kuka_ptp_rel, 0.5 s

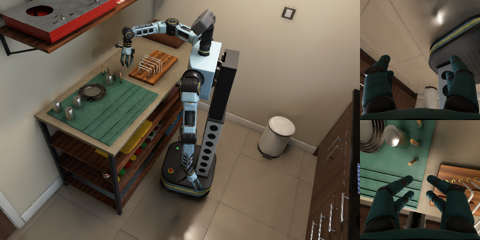R joints 92 30 -97 68 -80 79 -49, 586 -158 1002, 2 15 -99, -9 -99 -15, 26, tips 18 -21 131, 19 21 131, -19 21 131, -19 -21 131. L joints -12 32 -76 42 -121 16 -22, -63 328 481, -31 -5 -95, 70 -68 -19, 112, tips 19 66 131, 19 -66 131, -19 -66 131, -19 66 131. Torso joints 747. Base. Camera -40 1350 2128, 9 -69 -72, -97 -22 10

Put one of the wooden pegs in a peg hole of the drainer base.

R: PTP_REL {A1 -3.59, A2 -10.22, A3 -1.93, A4 -12.42, A5 -2.10, A6 0.12, A7 -2.27}
R: GRIP(26.5)
L: PTP_REL {A1 -0.03, A2 -0.01, A3 0.03, A4 0.02, A5 -0.19, A6 -0.01, A7 0.17}
